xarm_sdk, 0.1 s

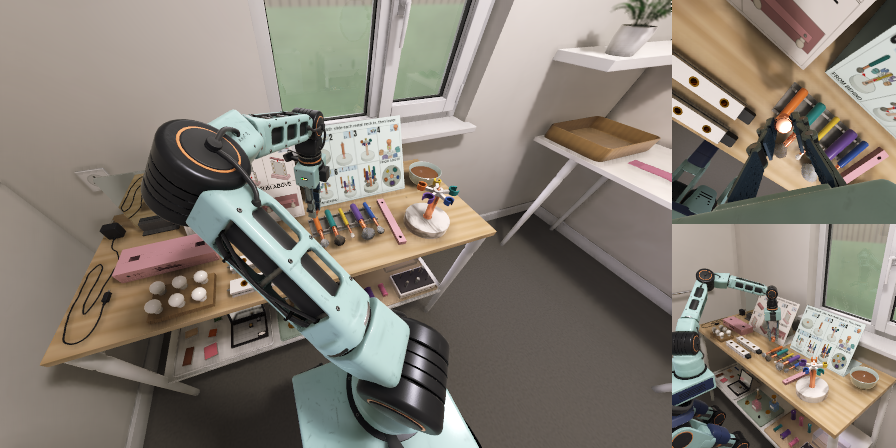R 541 6 116, 1 0 -100, 81 -58 1, 28. Base. Head -18 47. Camera -4 110 623, 65 -21 -73, -31 -95 0
arm.set_servo_cartesian([541.4, 6.4, 115.8, 179.5, -0.6, 54.3])
arm.set_gripper_position(171)
base.move(0.0, 0.0, 0.0)
head.move(-18.2, 46.6)

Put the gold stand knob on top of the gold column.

arm.set_servo_cartesian([534.3, -37.6, 145.8, 179.8, 0.0, 63.3])
arm.set_gripper_position(80)
base.move(0.0, 0.1, 0.0)
head.move(-18.1, 46.7)
